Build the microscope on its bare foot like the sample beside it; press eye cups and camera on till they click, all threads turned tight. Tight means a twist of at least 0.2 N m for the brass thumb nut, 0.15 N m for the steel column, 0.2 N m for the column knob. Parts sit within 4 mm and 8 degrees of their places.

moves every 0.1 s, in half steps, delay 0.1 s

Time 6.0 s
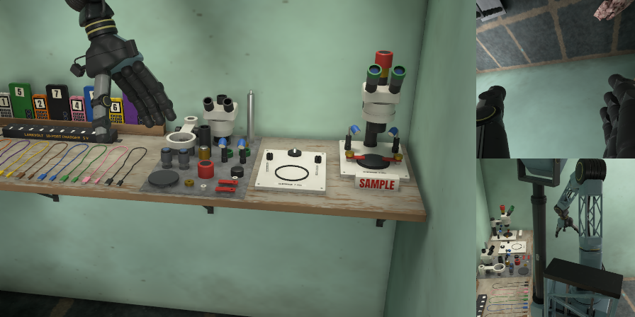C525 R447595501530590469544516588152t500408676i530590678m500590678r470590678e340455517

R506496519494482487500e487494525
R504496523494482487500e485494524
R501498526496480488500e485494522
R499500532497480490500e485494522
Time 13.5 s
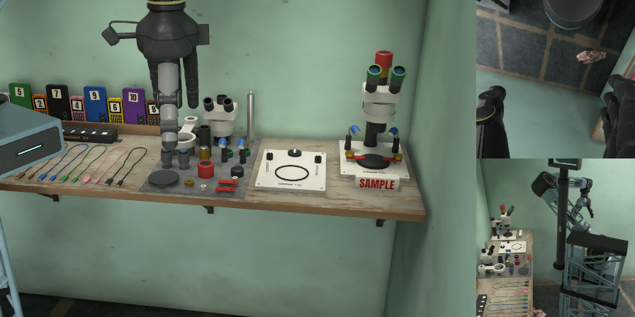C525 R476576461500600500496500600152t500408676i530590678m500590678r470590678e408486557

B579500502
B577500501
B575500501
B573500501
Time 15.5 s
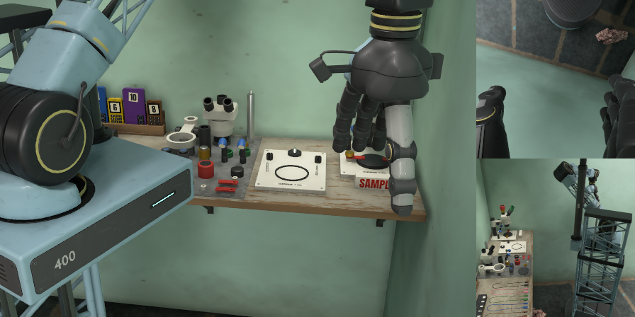C525 R548576416500600500491500600152t500408676i530590678m500590678r470590678e479486506

B503500538
R500500500 B504500545
B504500551
R499500502 B504500557
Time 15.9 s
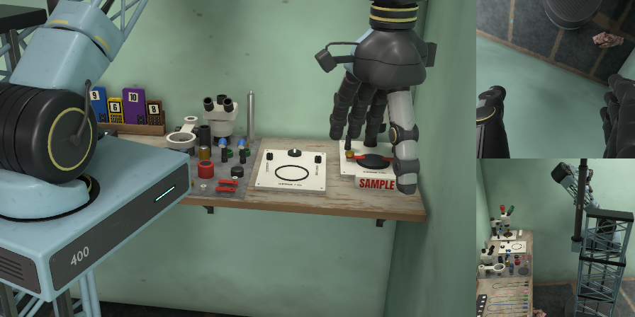C525 R551576432500600500480500598152t500408676i530590678m500590678r470590678e472486513

B505500562
B506501568
R500500500 B506501572
B506501576
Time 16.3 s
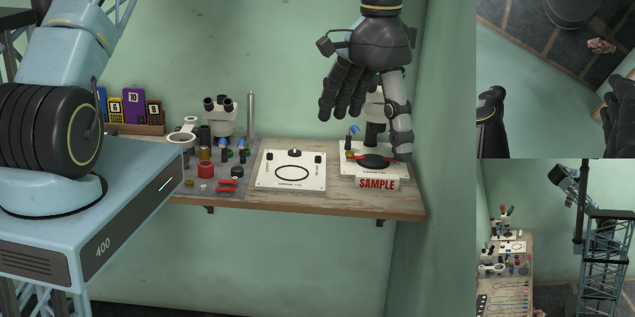C525 R552576457500600500462500592152t500408676i530590678m500590678r470590678e459487522

B507501579
B507501582
R500500500 B507501584
B507501586
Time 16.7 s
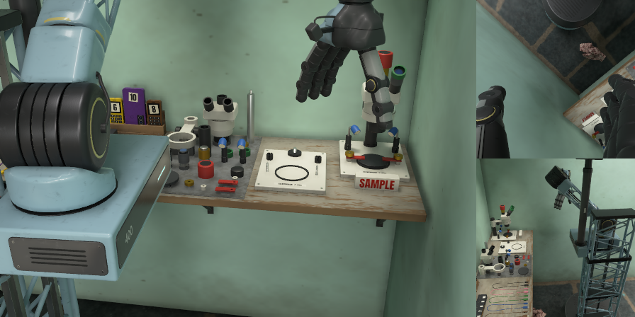C525 R547576487500600500442500582152t500408676i530590678m500590678r470590678e442487529

B507501587
B507501587
B507501585
B507501584
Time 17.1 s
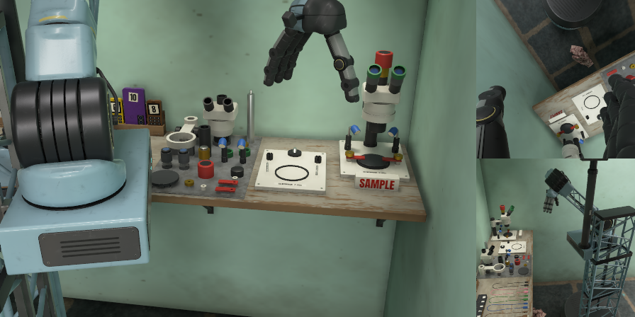C525 R536576513500600500426500567152t500408676i530590678m500590678r470590678e426487532

B507501582
B507501580
B506501577
B506501574
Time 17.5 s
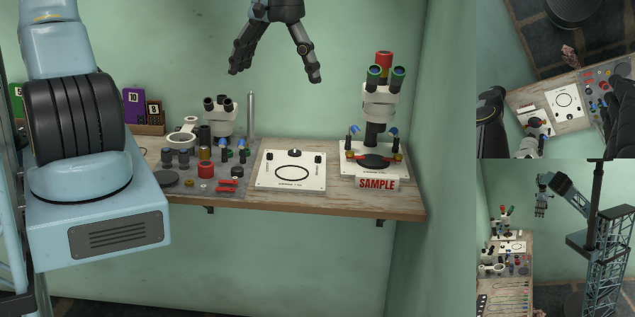C525 R517576541500600500411500547152t500408676i530590678m500590678r470590678e403487531

B506501569
B505501564
R503500499 B504501558
B504501553
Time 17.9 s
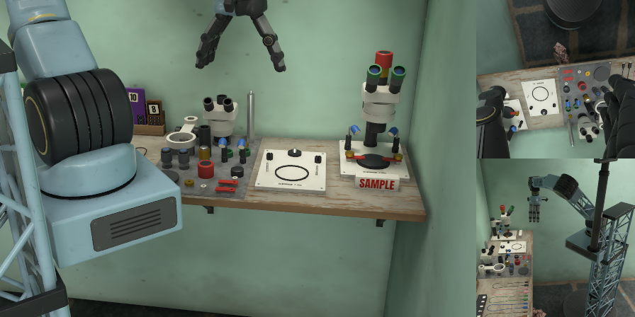C525 R498576557500600500405500530152t500408676i530590678m500590678r470590678e388487527

B504501547
B503500540
R503500499 B502500533
B502500526
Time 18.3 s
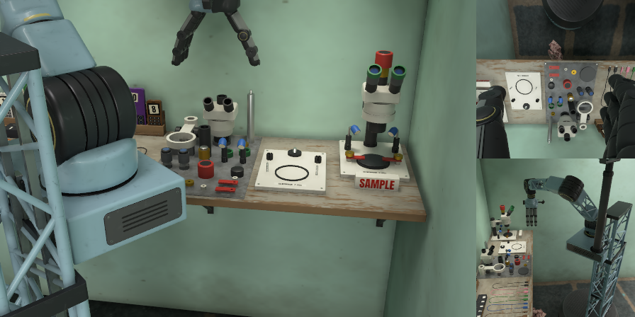C525 R487576565500600500402500519152t500408676i530590678m500590678r470590678e381487524

B502500519
B501500511
R503500499
hold
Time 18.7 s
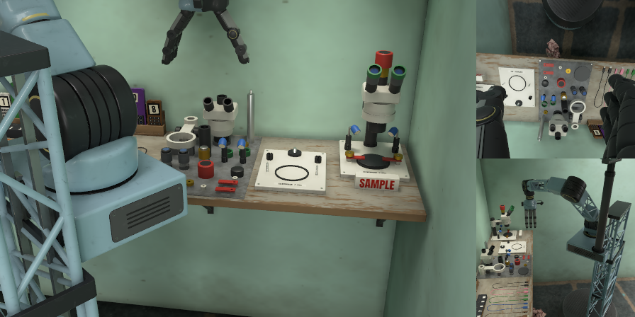C525 R481576568500600500401500515152t500408676i530590678m500590678r470590678e377487522

hold
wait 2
Ri500501499r500501499
Ri500509496r500509496
Ri500517491r500517491
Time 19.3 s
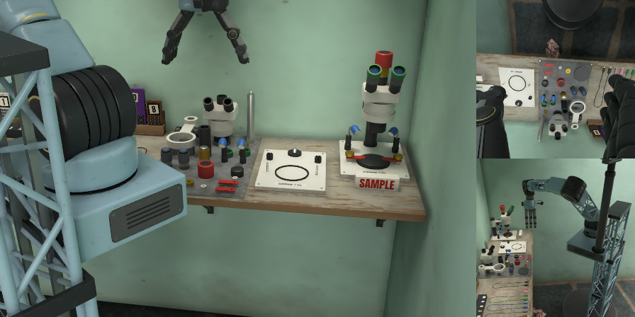C525 R481576568500600500401500515152t500408676i530590678m500590678r470590678e377486522

Ri500526485r500526485
Ri500521487r500521487
Ri500515490r500515490
Ri500510492r500510492
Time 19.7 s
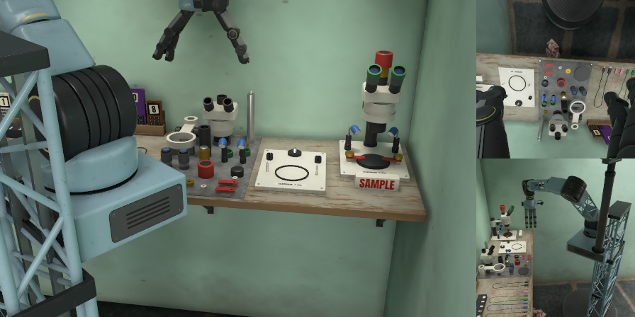C525 R481576568500600500401500515152t500407676i530615665m500590678r470615665e377486522

hold
hold
R494512504500498500500t500503500m500497500
R483530511500494500500t500506500m500494500
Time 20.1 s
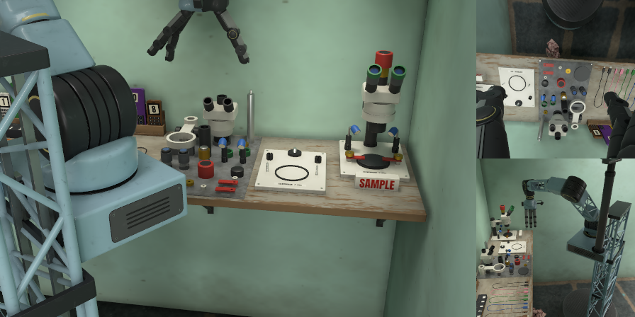C525 R481576568500600500401500515152t500407676i530624657m500590678r470624657e377487522

R469562521500490500500t500509500m500491500
R459588530500488500500t500510500m500490500
R453608534500486500500t500510500m500490500
R451618535500486500500t500509499m500490499
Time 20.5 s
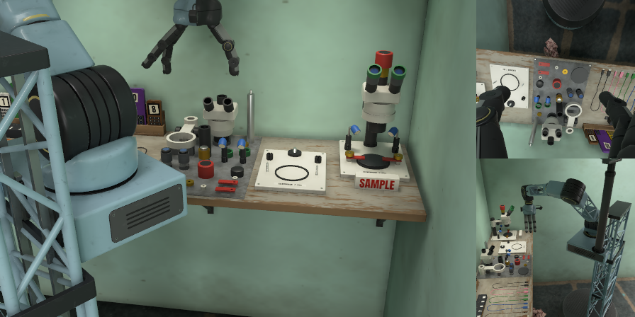C525 R475590573500600500400500508137t500418676i530625657m500578679r470625657e374492525

R449620535502484501500t500507499m500490499
R449620535502484501500t500506500m500490500
R448620536502484501500t500506500m500495500
R448620536502484501500t500507500m500494500
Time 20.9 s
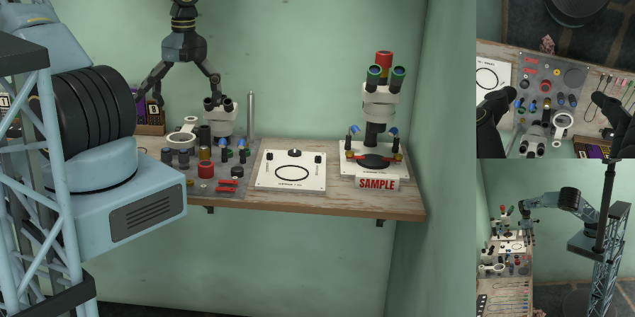C525 R466611579500600499400500499118t500426676i530625657m500567678r470625657e371499530

R449620535502484501500t500508500e479564533
R452620533502484501500t500501500i500499501m500493500r500499501
R451622535503484499500t500514501i500495505m500473499r500495505
R451620535502486501500t500499499i500501500m500501500r500501500
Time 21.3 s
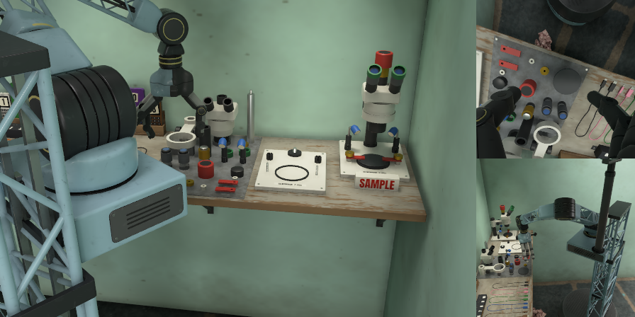C525 R456635586500600499401500488105t500433676i530624657m500561678r470625657e367512537

R457608529502488501500t500502499m500507500
R466592524502490501500t500503499i500502498m500510500r500502498e489560524
R477568515502492501500t500501500m500505500
R489544507i500501499m500503500r500501499
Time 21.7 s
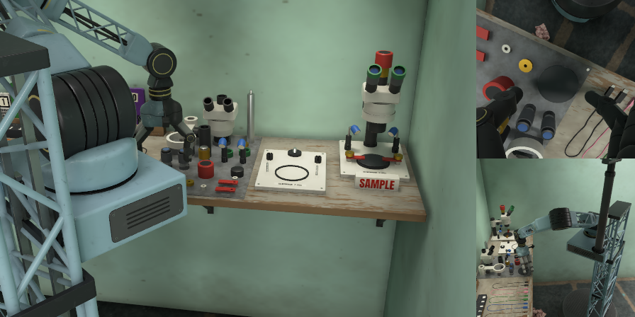C525 R447659593500600499402500479099t500437676i530623658m500559678r470623658e364528543

R499520504i500503497r500503497
hold
hold
hold
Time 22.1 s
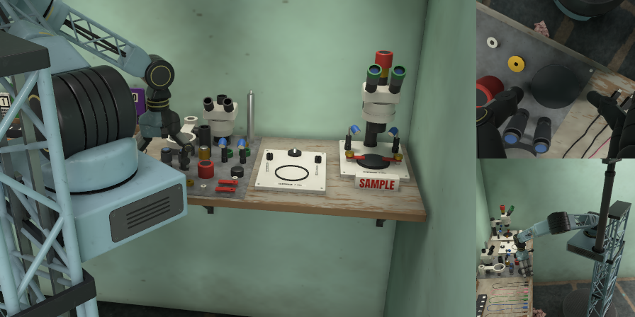C525 R447664594500600499403500477102t500436676i530623659m500561678r470623659e365529544

hold
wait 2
R500498500
hold
hold
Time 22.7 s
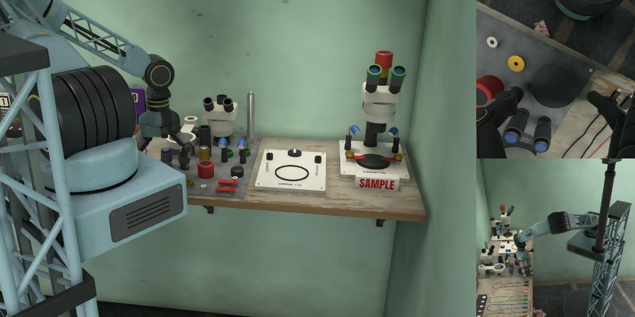C525 R447663594500600500403500477102t500436676i530622659m500561678r470622659e365529544

hold
R498512499
R499524497502500501500
R499532497
R501526498
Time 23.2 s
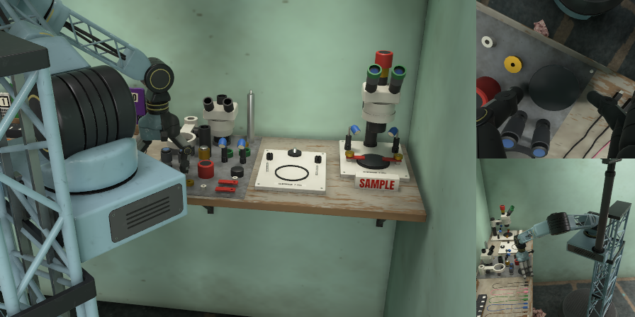C525 R446667594500600500403500477102t500436676i530622659m500561678r470622659e365531545

R500516500
hold
hold
hold
Rt500505500i500502498m500497500r500502498
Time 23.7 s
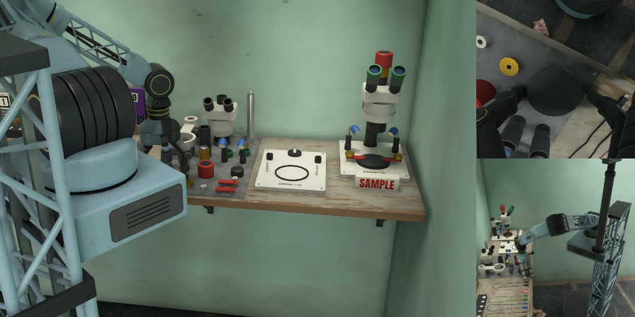C525 R446669594500600501403500477102t500436676i530622659m500561678r470622659e366532546

Rt500506500m500495500
hold
Rm500495500
Rt500501500m500495500
Rt500501500m500495500
